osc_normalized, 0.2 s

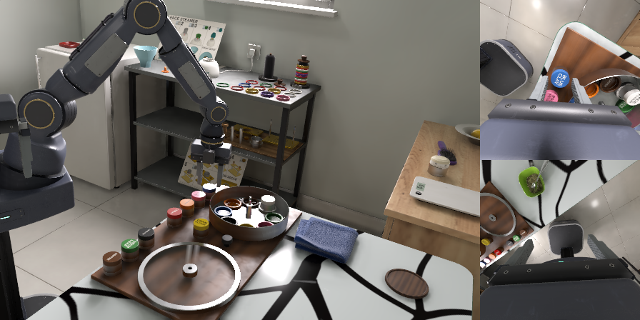R 444 44 328, 0 0 -100, 0 -100 0, 110. L 168 608 67, 0 0 -100, 64 77 0, 47. Base. Camera 1133 45 655, -75 52 -42, 53 84 9

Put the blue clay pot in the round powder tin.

[0.000, 0.000, 0.000, 0.000, 0.000, 0.000, -1.00, 0.005, 0.002, -0.076, 0.000, 0.000, 0.000, 0.15, 0.000, 0.000, 0.000]
